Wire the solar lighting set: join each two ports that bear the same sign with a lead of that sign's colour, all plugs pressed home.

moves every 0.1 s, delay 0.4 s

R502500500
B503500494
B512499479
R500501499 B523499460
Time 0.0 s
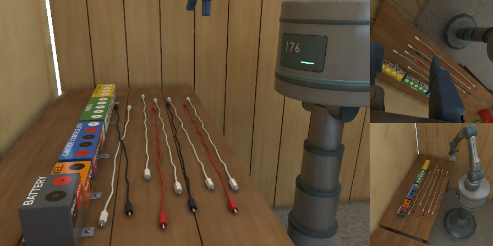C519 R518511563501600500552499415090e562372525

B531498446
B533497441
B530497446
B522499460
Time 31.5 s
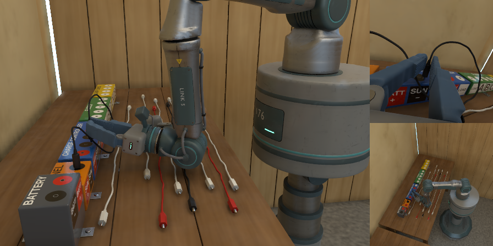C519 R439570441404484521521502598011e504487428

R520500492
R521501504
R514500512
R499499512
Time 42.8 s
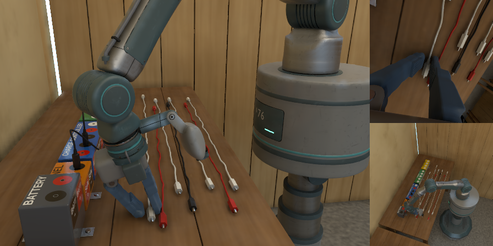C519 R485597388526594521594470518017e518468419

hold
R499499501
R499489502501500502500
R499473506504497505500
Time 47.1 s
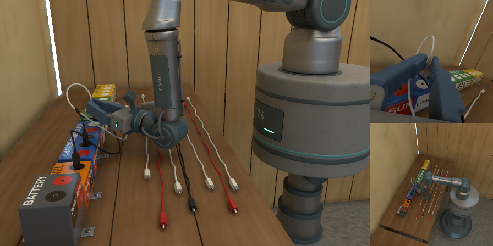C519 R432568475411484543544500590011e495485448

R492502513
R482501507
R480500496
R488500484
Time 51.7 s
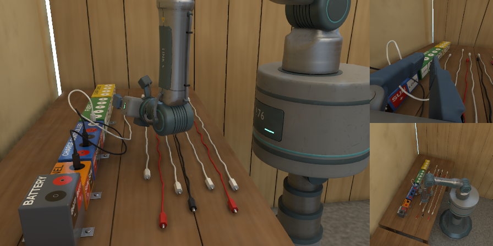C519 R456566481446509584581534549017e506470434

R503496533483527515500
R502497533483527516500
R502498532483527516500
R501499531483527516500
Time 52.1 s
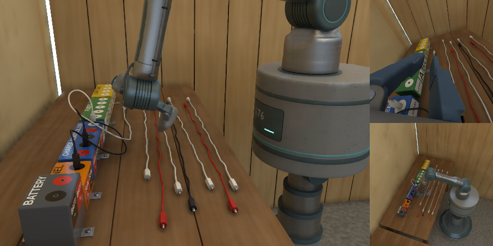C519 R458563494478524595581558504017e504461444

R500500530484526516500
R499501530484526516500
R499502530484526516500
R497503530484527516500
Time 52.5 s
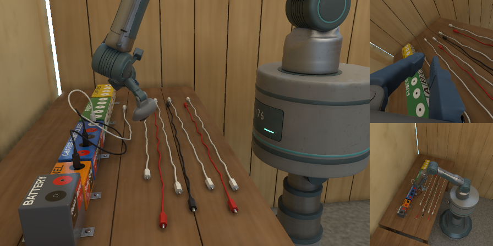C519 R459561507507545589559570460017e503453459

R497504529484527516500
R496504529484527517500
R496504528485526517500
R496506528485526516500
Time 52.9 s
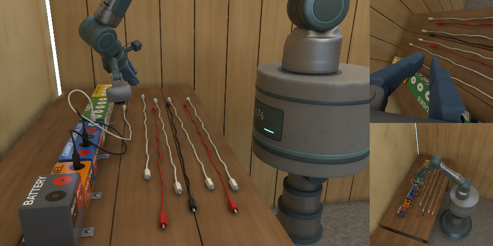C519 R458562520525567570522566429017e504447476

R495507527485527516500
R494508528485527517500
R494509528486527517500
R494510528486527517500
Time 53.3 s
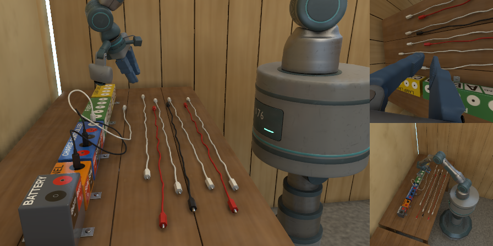C519 R456564532529586542478548415017e506444492

R493512527485527517500
R493514526486528517500
R493516526486528516500
R493520524486528516500
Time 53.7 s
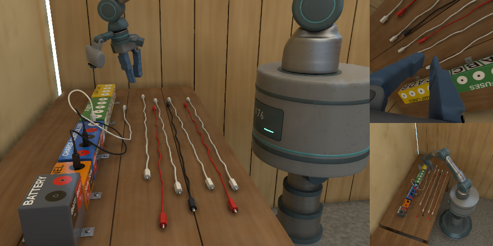C519 R453567543518598513437521425017e510444508

R493524522487527516500
R495524515489523513500
R497521508492518509500
R499513502496510505500
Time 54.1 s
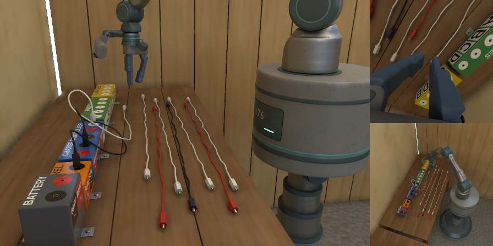C519 R449573554495599489411491455017e514446523

R501505500499504502500
hold
hold
hold
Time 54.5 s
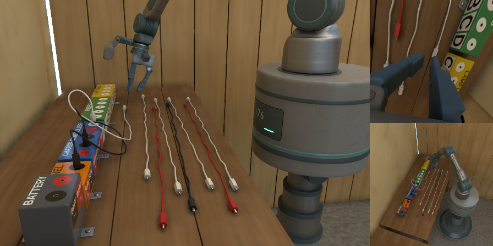C519 R447582560475595480405472486017e517452534

hold
hold
R502500498
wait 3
R490511487
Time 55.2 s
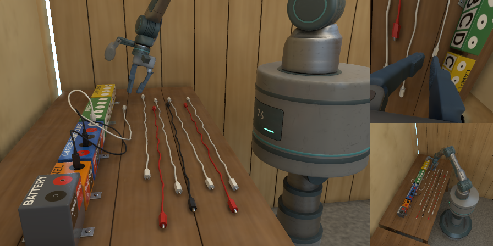C519 R447583560474595480405471487017e517453535

R480521474500501500500
R478528472500501500500
R485525481500501501500
R495520491
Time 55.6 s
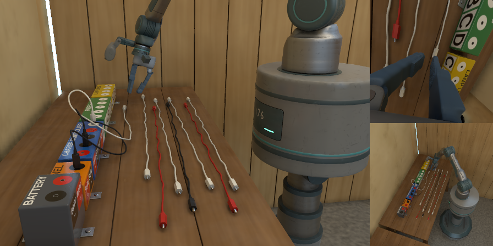C519 R447583560474594480405471487017e517453534

R501515497
R503512500
R503511500500500500483
R503508499
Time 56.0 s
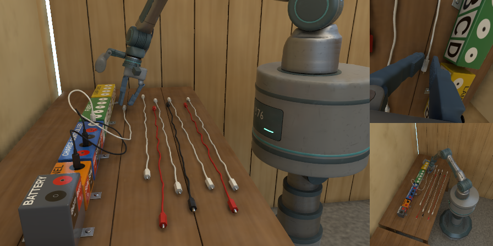C519 R439593550474594480405471488017e510460531

R503507499
hold
hold
hold
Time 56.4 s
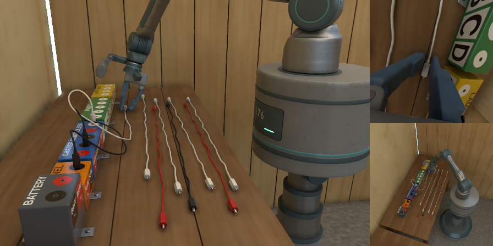C519 R440597550474594480405471488017e508463531

hold
R502498499
R501488498498501500500
R501471495492504502500
R503457490485507505500
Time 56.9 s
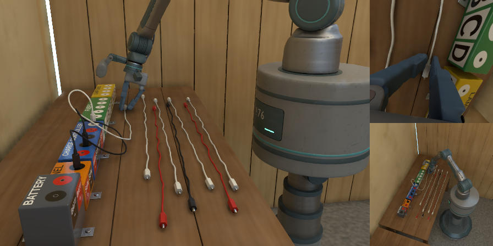C519 R440597550473594481405470488011e508463531

R506448481477511508500
R507444470472513510500
R506446459469514511500
R505450452468514512500
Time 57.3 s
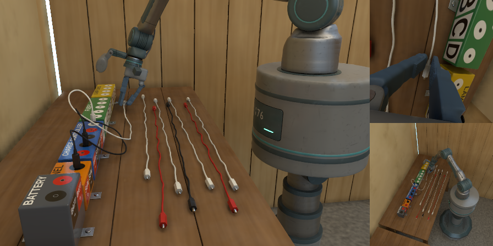C519 R440590549471592475405469494011e510460531

R503457447468514512500
R500461444468514512500
R495467440468514511500
R490472439468514512500
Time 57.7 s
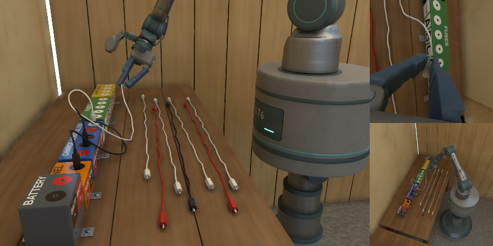C519 R442568536453573451412460526011e519448533

R483481439468514512500
R478493443468514512500
R476515454469515512500
R478534468471515512500
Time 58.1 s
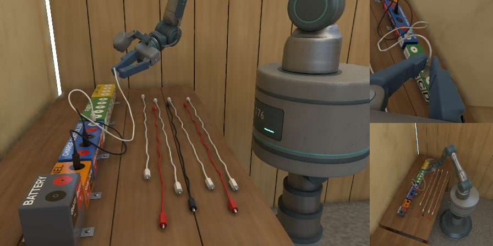C519 R441553513432540438427466559011e521443530

R486542483476513510500
R495537493483510508500
R501522499491506504500
R502509499
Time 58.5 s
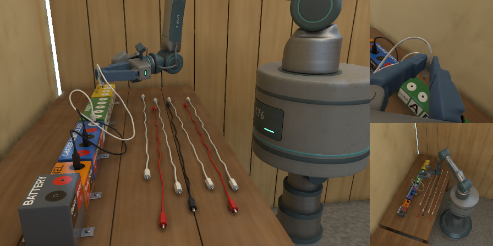C519 R432553493416502445445487583011e507456521

R501501499499500500500
R501501499
hold
hold
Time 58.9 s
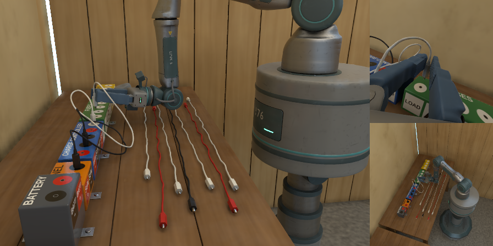C519 R429565491411484457456501590011e494482516

hold
R502507498
R502514498
R502516498
R501512499
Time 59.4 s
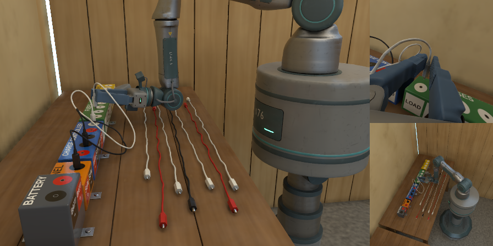C519 R429565490411484457456502590011e494482515

R501510499
R502509500
R502509500
R502512501501500498500
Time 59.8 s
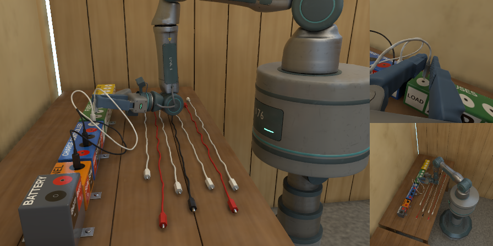C519 R429570490411484457456502590011e493486515

R502514501
R502516500502501497500
R502512500
hold
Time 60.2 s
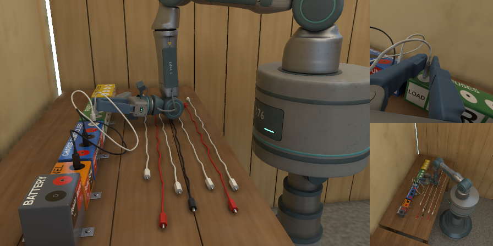C519 R429572490411483457456502590011e493490516

hold
hold
R502507500501500498500
R501504499501500499510
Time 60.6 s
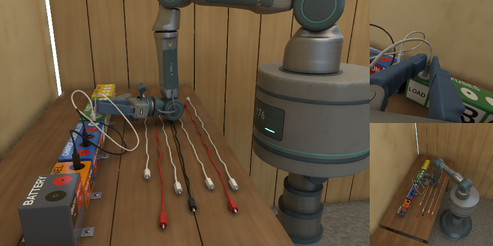C519 R429574490411484457456502590011e493491516

R501503499501500499509
hold
hold
R504500500
R513498505502500497500
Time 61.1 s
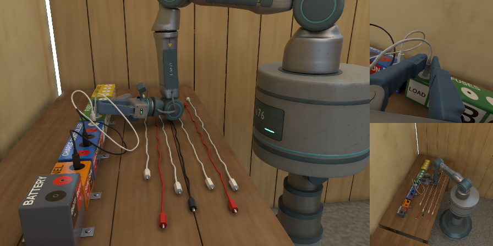C519 R429574490411484457456502590011e493491516

R523496510504499494497
R531494511508492498500
R533493507512483505500
R536491500514476511500
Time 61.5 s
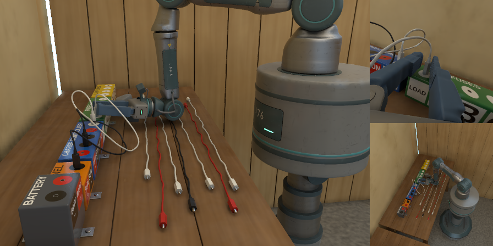C519 R429575490411485457456502590020e493491516

R538487493515473516500
R537485485514472519500
R533485479513472520500
R528486474512472521500
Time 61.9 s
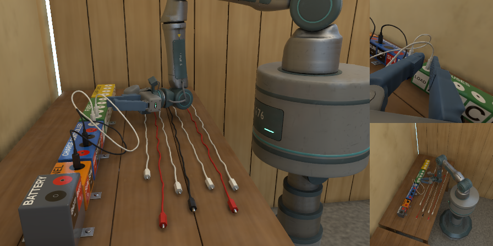C519 R441572494418491443444490582017e498485526

R524487470511472522500
R521489468510472522500
R519490468510472522500
R517492468510472522500
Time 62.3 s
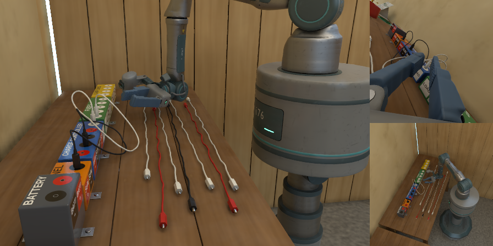C519 R455566488448487416425460552017e503482534

R516493468509473522500
R515495468509473522500
R514497468509473522500
R512498468509473522500
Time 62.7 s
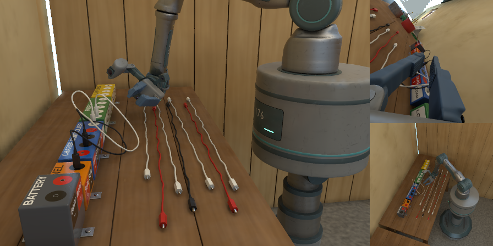C519 R463561476488491401429432515017e500479527

R511499469509473522500
R511501469509473522500
R510503469509473522500
R509504469508473521500
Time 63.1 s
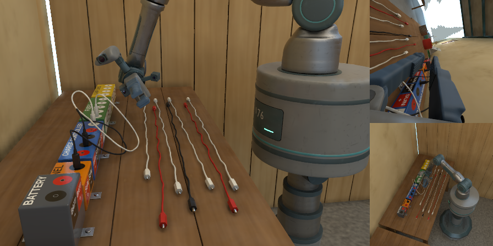C519 R469559463527506404454413482017e496474513

R507505470508473521500
R507507471508472521500
R506508471508472521500
R505509471508472521500
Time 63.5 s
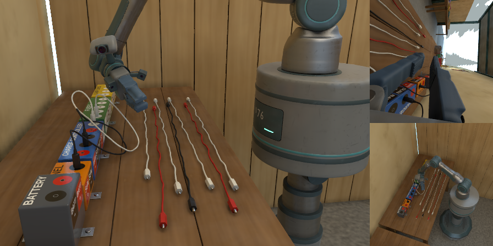C519 R473560450556530423494408460017e494467496

R504511472508473521500
R504513473508472521500
R503515474507472520500
R502517474507472520500
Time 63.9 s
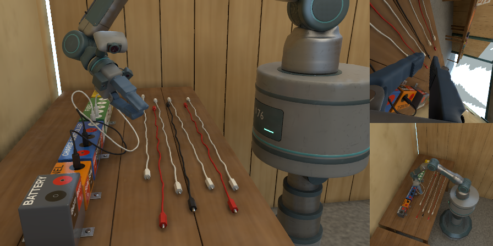C519 R475563439568556452537418457017e496460477

R501520475507472521500
R500523477507472521500
R500526481507472520500
R499526487505476516500
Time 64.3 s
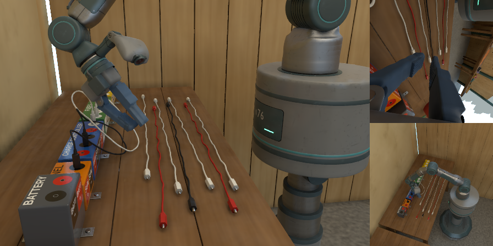C519 R476568428561578486573438473017e503454459

R499523493504482512500
R499514498502491507500
hold
R500500502500500501500
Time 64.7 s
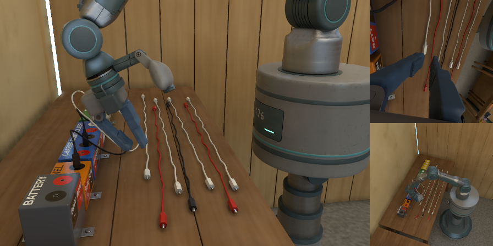C519 R476578419536592514593463502017e511451443

hold
R501500501
hold
hold
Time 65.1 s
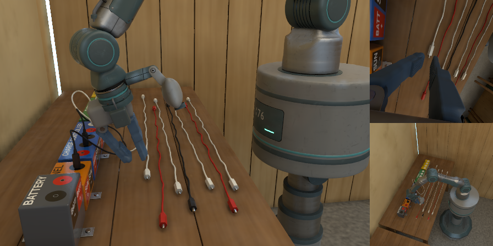C519 R475582417527594520595471513017e513452437

R500501502
R500501503
hold
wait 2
R506511513500499500500
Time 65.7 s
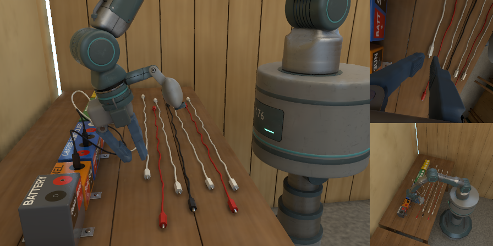C519 R475582418526594520595471513017e513452437

R511521525
R512527527500499500500
R508525519
R504522509
R500517503
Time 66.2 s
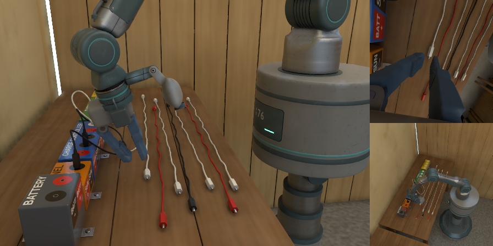C519 R476584419526594521595471513017e513452438

R499512500
R499511501500500500483
R499508501
R498507501
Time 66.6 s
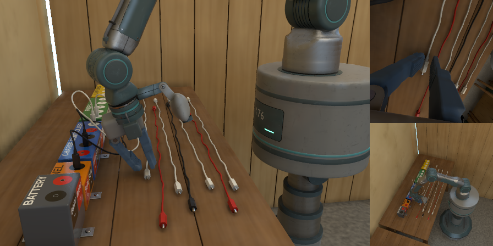C519 R479594427526594521595471514017e510455440

hold
R498507501500500501500
hold
hold
